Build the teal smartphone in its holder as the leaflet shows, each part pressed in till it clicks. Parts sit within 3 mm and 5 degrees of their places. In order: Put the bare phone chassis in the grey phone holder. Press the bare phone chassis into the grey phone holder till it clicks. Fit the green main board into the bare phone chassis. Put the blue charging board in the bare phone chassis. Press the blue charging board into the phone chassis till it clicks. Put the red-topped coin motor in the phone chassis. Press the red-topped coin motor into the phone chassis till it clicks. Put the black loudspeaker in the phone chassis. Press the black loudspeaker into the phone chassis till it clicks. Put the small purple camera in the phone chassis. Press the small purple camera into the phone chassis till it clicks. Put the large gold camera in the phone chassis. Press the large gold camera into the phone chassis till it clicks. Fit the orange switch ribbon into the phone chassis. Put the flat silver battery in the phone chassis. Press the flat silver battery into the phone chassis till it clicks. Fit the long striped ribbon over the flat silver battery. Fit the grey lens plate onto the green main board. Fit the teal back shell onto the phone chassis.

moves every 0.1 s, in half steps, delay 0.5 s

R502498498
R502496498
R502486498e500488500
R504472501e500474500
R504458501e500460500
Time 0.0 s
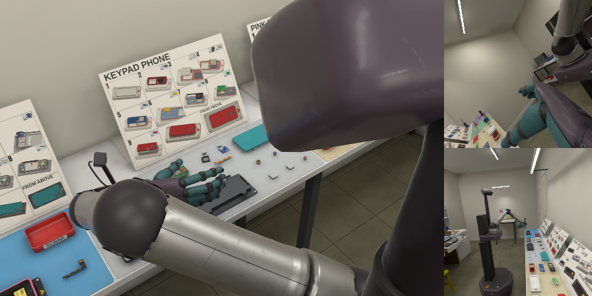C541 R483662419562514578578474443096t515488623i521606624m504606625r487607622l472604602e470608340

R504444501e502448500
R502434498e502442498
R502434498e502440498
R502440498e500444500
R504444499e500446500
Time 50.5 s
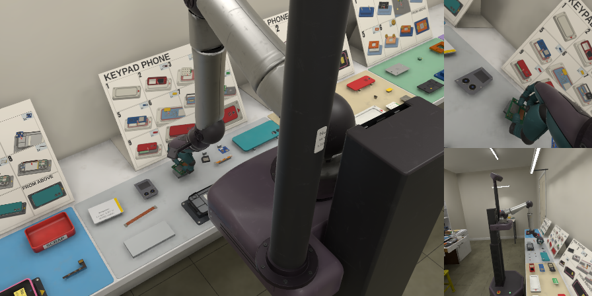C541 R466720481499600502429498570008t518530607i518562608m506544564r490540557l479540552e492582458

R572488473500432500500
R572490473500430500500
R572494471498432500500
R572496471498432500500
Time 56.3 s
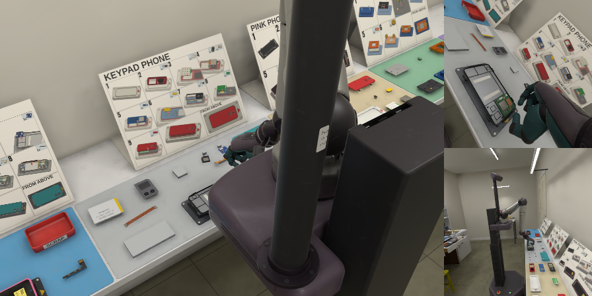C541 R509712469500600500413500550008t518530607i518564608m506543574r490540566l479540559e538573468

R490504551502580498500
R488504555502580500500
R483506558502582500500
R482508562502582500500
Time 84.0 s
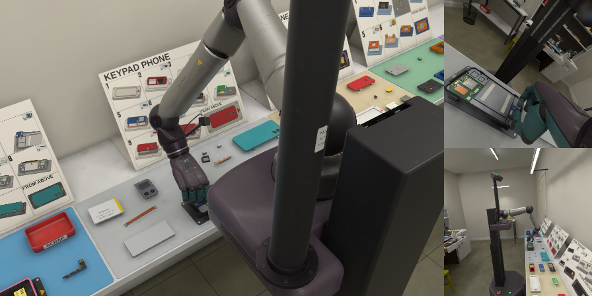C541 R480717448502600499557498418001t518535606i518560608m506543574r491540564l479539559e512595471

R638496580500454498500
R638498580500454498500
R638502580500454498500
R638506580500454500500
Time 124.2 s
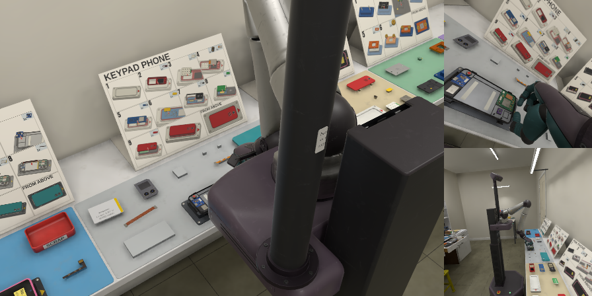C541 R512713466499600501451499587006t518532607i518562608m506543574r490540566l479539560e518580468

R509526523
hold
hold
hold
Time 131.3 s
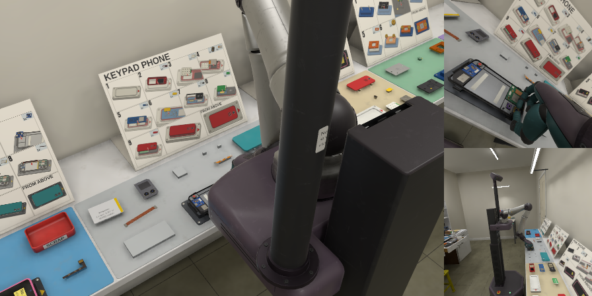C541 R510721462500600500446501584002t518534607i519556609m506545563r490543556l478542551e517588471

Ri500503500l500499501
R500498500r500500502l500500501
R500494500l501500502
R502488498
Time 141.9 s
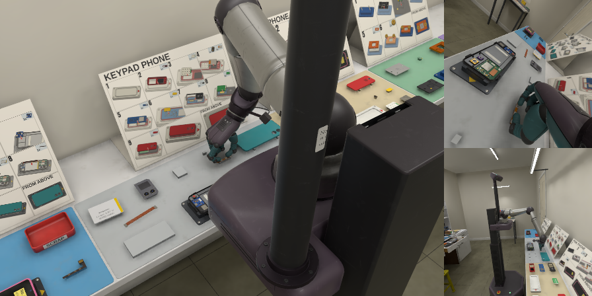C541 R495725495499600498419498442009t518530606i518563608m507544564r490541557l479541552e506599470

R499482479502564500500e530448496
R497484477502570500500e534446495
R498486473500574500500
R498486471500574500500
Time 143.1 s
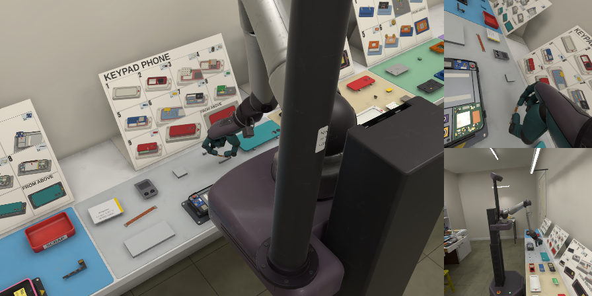C541 R494715488498600501403498523009t518530607i518563608m507545562r490543556l478542551e516578467

R499496469500576498500
R499496469500574498500
R499496469502574498500
R499498469500574498500
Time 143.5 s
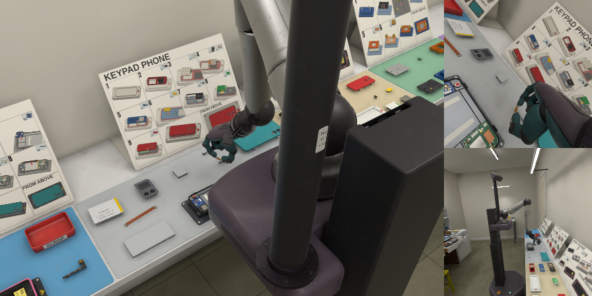C541 R493714483499600500420499560009t518530607i518563608m507545562r490543556l478542551e512575465

R498500471500576500500
R498500471500576500500
R496502470500576500500
R496502470500576500500
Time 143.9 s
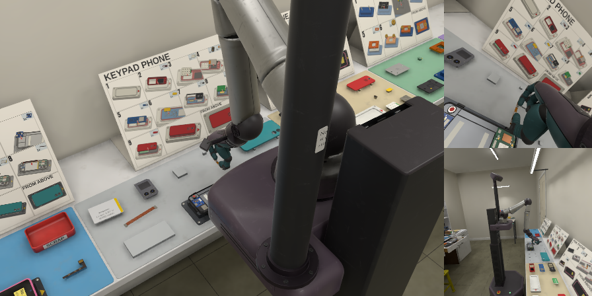C541 R493713478500600500452500588009t517530607i518563608m507545562r490543556l478542551e500575460

R496504472500576500500
R496504472500576500500
R496508474500576500500
R496510474500574500500
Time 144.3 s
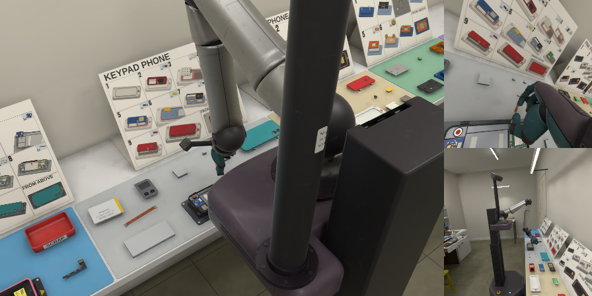C541 R493713473500600500491500600009t517530607i518563608m507545562r490543556l478542551e489575453

R497512477500572500500
R497514479498568500500
R500514484498558500500
R501514488498548500500
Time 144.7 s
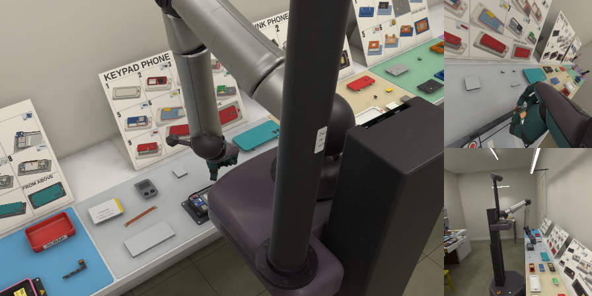C541 R492714468500600500533500594009t517530607i518563608m507545562r490543556l478542551e479575444

R502514492500534500500
R503512497500522500500
R502510498
hold
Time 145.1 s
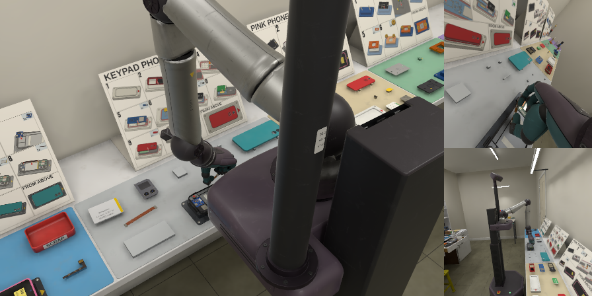C541 R491716464499600500567500574009t517530607i518563608m507545562r490543556l478542551e476576442

hold
hold
hold
hold
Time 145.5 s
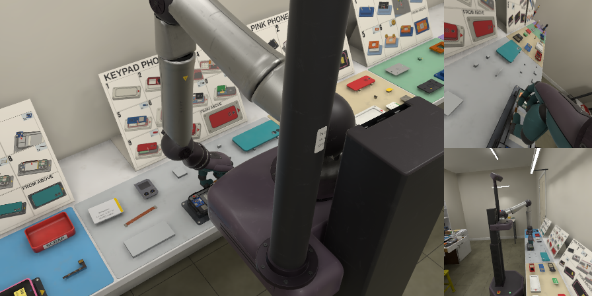C541 R491718463500600500582500557009t517530607i518563608m507545562r490543556l478542551e478579445

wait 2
R504502499500500502500
R502504498497500503500
R505506497
R502508498
R502508498
R502510500
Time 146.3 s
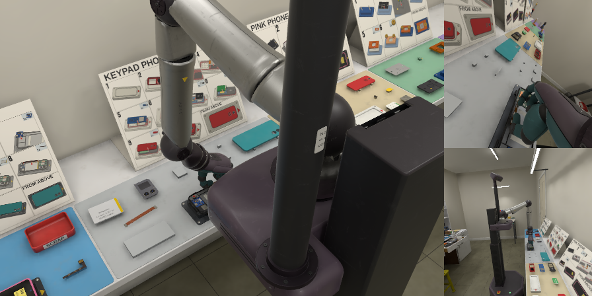C541 R491719463500600500583500555009t517530607i518563608m507545562r490543556l478542551e478580446

R502508498
R502508498
R502508498
R502508498
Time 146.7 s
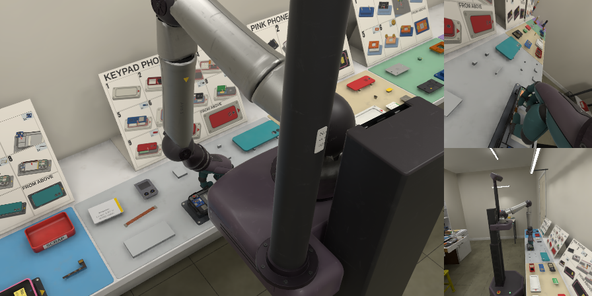C541 R491720463498600498583502555009t517530607i518563608m507545562r490543556l478542551e478580447

hold
R502506498
Ri501493498
hold
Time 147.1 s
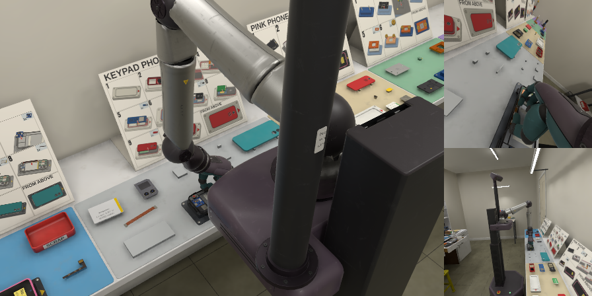C541 R491722463498600498583502555009t517530606i518563608m507545562r490543556l478542551e478582447

hold
R502500498t500503498i501497499
R502496498t500500499i500499500
R502494498t500498500i500501500
R502492498
R502486498t500499501
R502480498i500501500m500499504r500499502l500499501
R500474500500494500500m500499506r500498506l501498505
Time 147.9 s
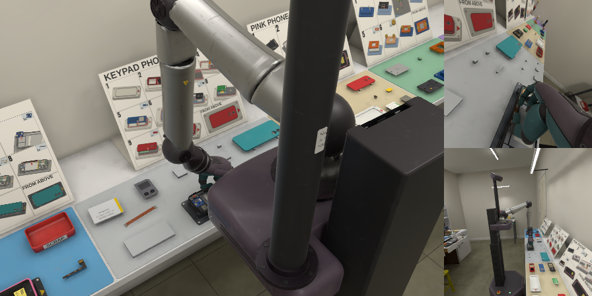C541 R491722463498600499583502555009t517530606i518563608m507545562r490543556l478542551e478582447

R492468498500486500500t500497500i500504500r500499505l500498504
R471466493500472500500m500500506r500499503l501498506
R448468486502460500500t499495500i499505500m500500506r500498503
R419472478502446500500t499495500i499505500r500498504l501499504
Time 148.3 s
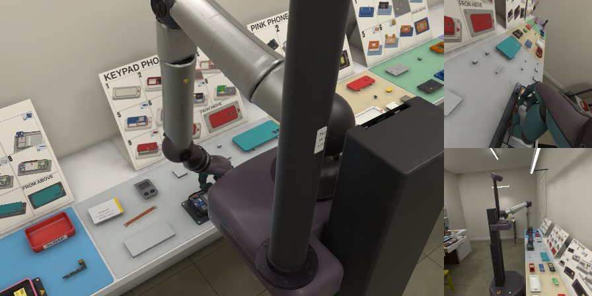C541 R491721463498600498583502555011t517529606i518564608m507545562r490543556l478542551e478581447

R396478472502438498500t499494500i499505500m500500503
R380484467502434498500t499493500i499507500
R375488465502434498500t499496500r500501501
R373492465502434500500t499493504i499507504r500501501e460502442
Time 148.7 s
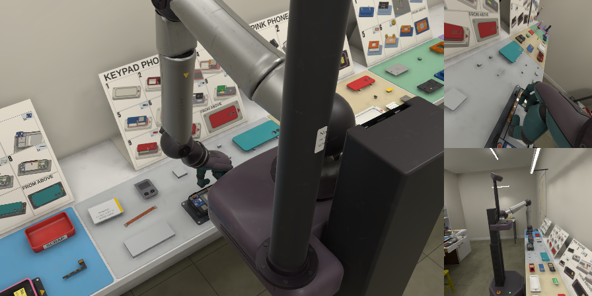C541 R489716462499600498578502563015t517526606i518568608m507544570r490541561l478539557e479577445

R370496466502434500500t499495503i499505504
R370500466502434500500t499495504i499505504
R368504466502434500500t500497503
R370506466502434500500i500501501
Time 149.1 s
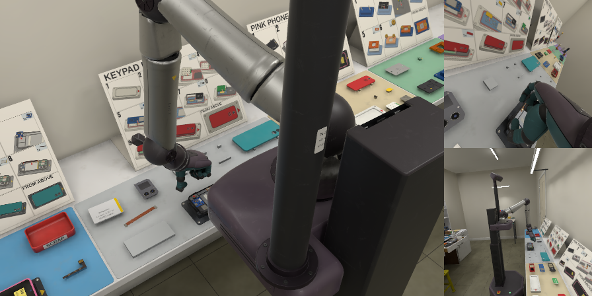C541 R472712458500600499553501585026t516519606i516575608m507544574r490539565l479539559e473574437

R371510465502434502500
R376514466502434502500
R384518468503434503500
R401522474503440503500
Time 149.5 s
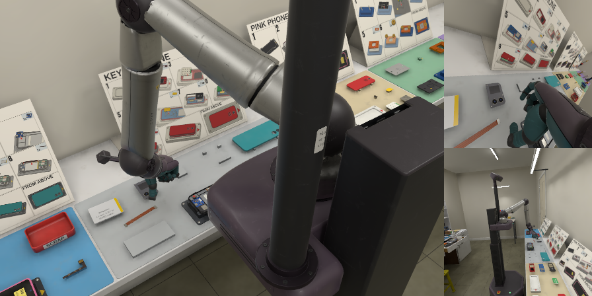C541 R451712453501600500518500598035t515513610i515582612m507544574r490540566l479539559e467574428

R421526478502448502500
R448526486502460502500
R471524491500470502500
R489516495
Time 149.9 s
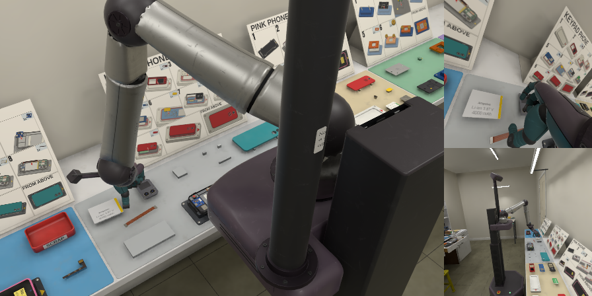C541 R429714448501600501482499598037t515511612i515582613m507544574r490540566l479539559e463577423

hold
hold
hold
hold
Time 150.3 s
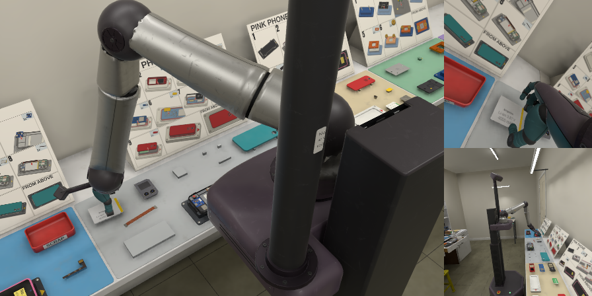C541 R417718445500600502455498589037t515511612i515582613m507544574r490540566l479539559e460583420

hold
hold
R504496501
hold
hold
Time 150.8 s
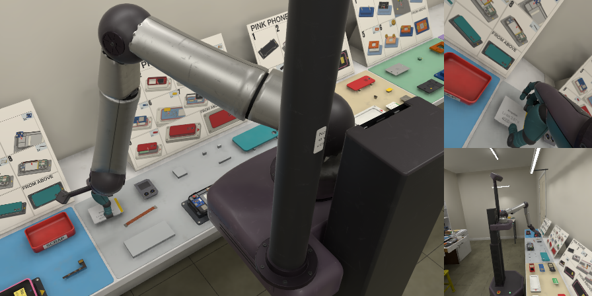C541 R415720444499600502450498587037t515511612i515582613m507544574r490540566l479539559e459585421

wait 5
R502504498500498500500
R502508498
R505518497
R505522497500498500500
R505524497
R503518497
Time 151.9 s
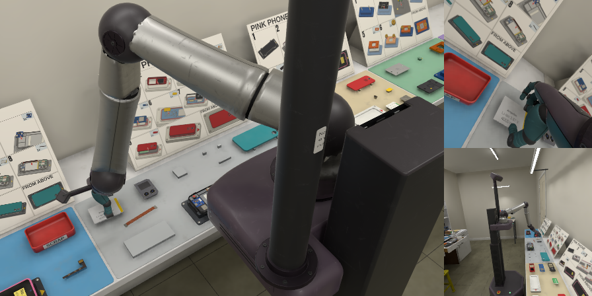C541 R416720445499600502450498587037t515511612i515582613m507544574r490540566l479539559e459585421

R502512498
hold
hold
hold
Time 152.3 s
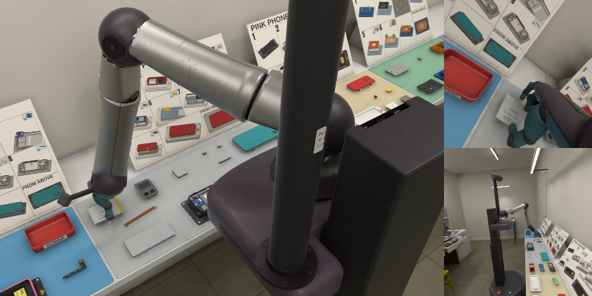C541 R416723444499600502449498586037t515511612i515582613m507544574r490540566l479539559e459587421

Rt500501500i500498498
Rt500506499i500495499m500500499
Ri500495500m500500497r500500498l500501498
Ri501496500r500500497
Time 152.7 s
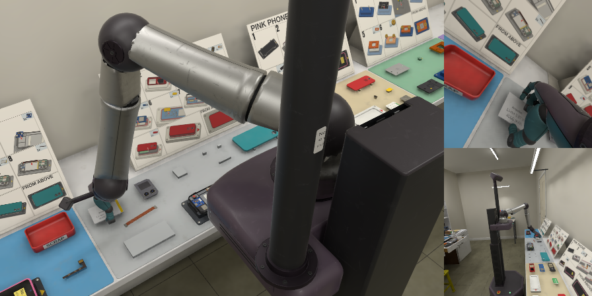C541 R416725444499600502449498586037t515511612i515582613m507544574r490540566l479539559e458589422

Rt500505499m500500497l500500497
Ri501496499m500500498r500501498l500500498
Rm500500498r500501498
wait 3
R502494500
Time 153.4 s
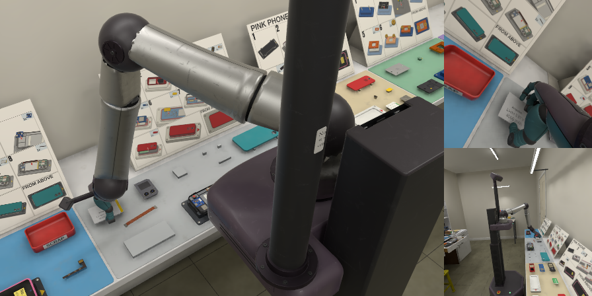C541 R416725444499600502449498586034t515513611i516580612m507544571r490540563l479539557e458589422

R504486499
R514476501500498500500
R530468503
R552464506t501505499i500495499m500500499r499500499l500501499
R574466509502498500500i500494499m500500498l500501498
R595468513t501506499r500501498
R616472514500496500500t500507499i501493499m500500498r500501498l501500498
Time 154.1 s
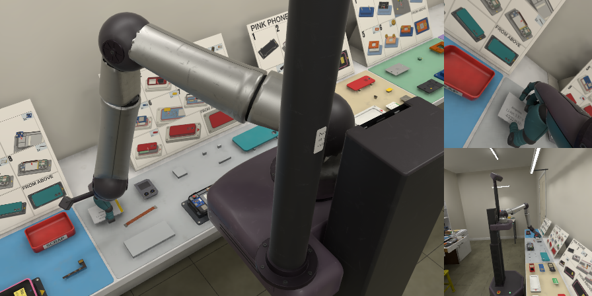C541 R416724444499600502449498586033t515514611i516580612m507544569r490541561l478539556e458589422

R631474517t500508499i501492498m500500498r500501498
R644476518498496500500t500509499i501491498l500501498
R652480518500496500500t500510498m500501498r500500498
R656484519i502490497m500501498r500501498
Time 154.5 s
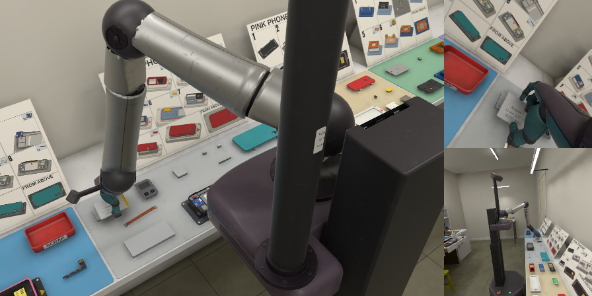C541 R421720445499600502448498586033t516514611i515580612m507544569r490541561l478540555e461583424

R658488517500496502500
R656492517
R650498516498496500500
R638504515
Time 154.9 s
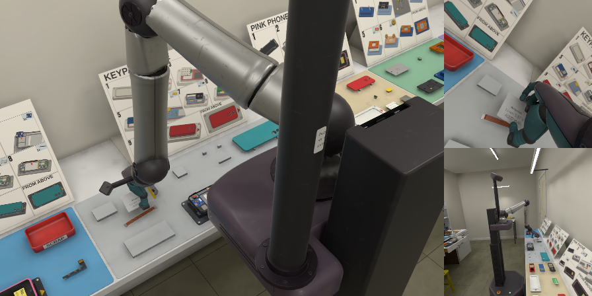C541 R442715447499600502447498584033t516514611i515579612m507544566r490542559l479541553e468577433

R618510512500496500500
R596516511
R564520506
R538522503m500500499r500500499l500500499
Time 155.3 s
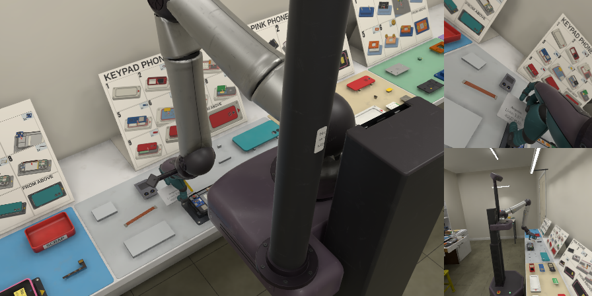C541 R467713451499600503445497583033t516514611i516579612m507545564r490543557l478541552e479576445

hold
R508508500
hold
hold
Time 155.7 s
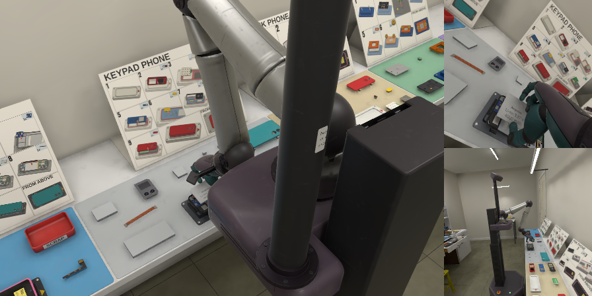C541 R485714452499600502443498582033t516514611i516579612m507545564r490543557l478541552e488581455

hold
hold
hold
hold
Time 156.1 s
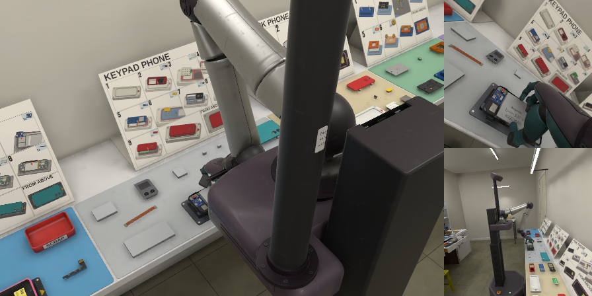C541 R491717453499600502443497582033t516514611i516579612m507545563r490543556l478541551e490586459

hold
hold
R500500498
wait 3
R502504498498498500500
R502510498497498497500
R502512500
R502512500
R502508498
R502506498
hold
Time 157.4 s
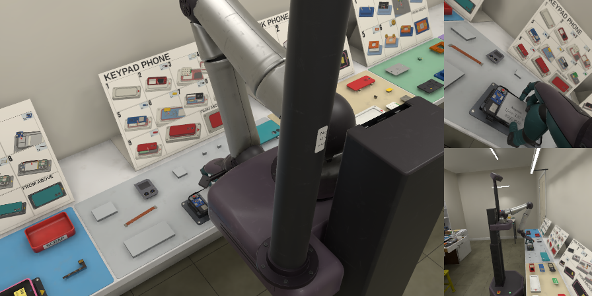C541 R491717453499600502443498582033t516514611i516579612m507545563r490543556l478541551e490586459

R500502500t500508499i501492498
Rt500503500i500497500
Rt500499501i500501501
hold
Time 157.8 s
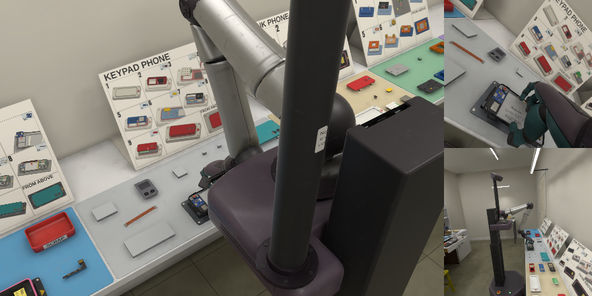C541 R491720453500600501442500582033t516514611i516579612m507545563r490543556l478541551e490587459

hold
R502496498
R502492498
R502490498t500499501
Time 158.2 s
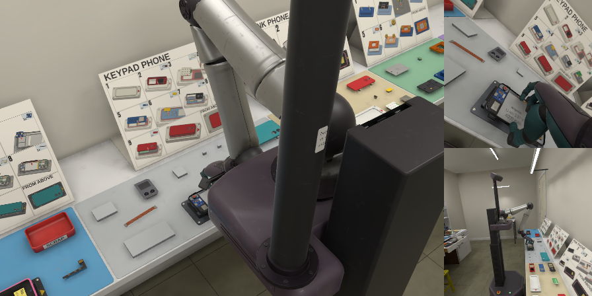C541 R491720453500600501442500582033t516514611i516579612m507545563r490543556l478541551e490588459

R502490498t500504495i500496495m500499511r500497510l501498509
R506492501502500502500t501511494i501490495
R509496504i501490496
R511502505502502502500t501509498i501494499
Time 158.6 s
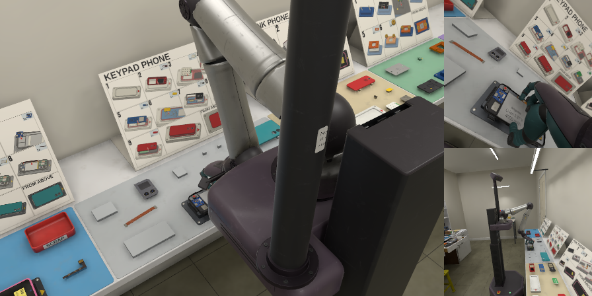C541 R491720453500600501442500582034t516514612i516580613m507545563r490543556l478541551e490588459

R508506502t500499499i501497499l501500500
R504510501t500499500i500497500
R502510500i500498500
R502510500t501503500
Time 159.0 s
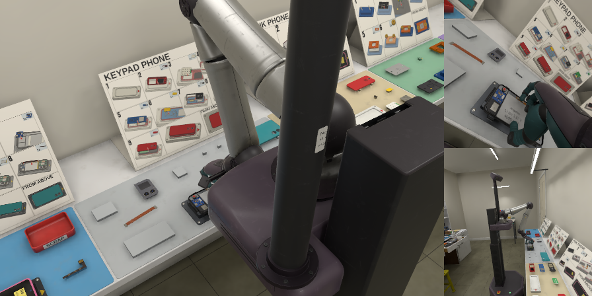C541 R491718453500600501442499582027t516518608i516576609m507543571r490540563l479539558e490586459

R502510498t500502499i500498499
R502510498t500505499i501494498m500500498r500501498l500500498
R502510498t500501500i500498500m499500500r500501500l499500500
R500510500t500504499i500497499m500500499r500500498l500500499
